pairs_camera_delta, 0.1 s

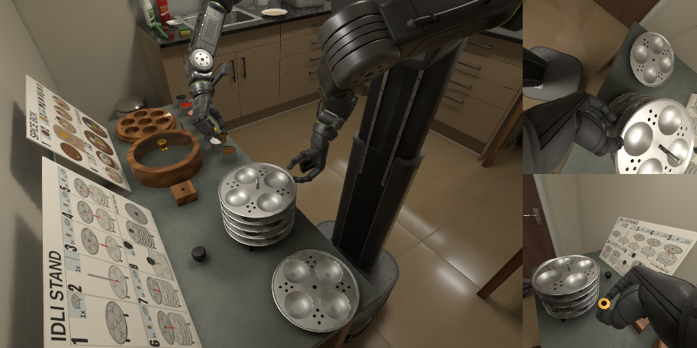R -111 -103 786, 53 77 34, -45 60 -66, 8, tips 14 21 104, 13 46 106, 5 38 53, -8 36 47, -18 35 43. L 84 -4 748, -87 49 0, -44 -78 -44, 26, tips 13 -20 104, 20 -59 105, 5 -59 105, -9 -34 55, -18 -33 50. Base. Camera 632, -2 -75 -67

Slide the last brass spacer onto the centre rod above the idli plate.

R: position x=+10 y=-2 z=-23 grip=-8 thumb thumb_x=+0 thumb_y=+13 thumb_z=-3 index index_x=+2 index_y=-13 index_z=-5 middle middle_x=+0 middle_y=+0 middle_z=+0 ring ring_x=+0 ring_y=-1 ring_z=+1 little little_x=+0 little_y=+0 little_z=+0 | L: position x=+14 y=+1 z=-10 rotation rx=+0.3 ry=+2.4 rz=+1.9 grip=-1 thumb thumb_x=+0 thumb_y=+0 thumb_z=+0 index index_x=+0 index_y=+0 index_z=+0 middle middle_x=+0 middle_y=+0 middle_z=+0 ring ring_x=+0 ring_y=+1 ring_z=-1 little little_x=+0 little_y=+0 little_z=+0 | base forward=+0 left=+0 turn_left=+0.0
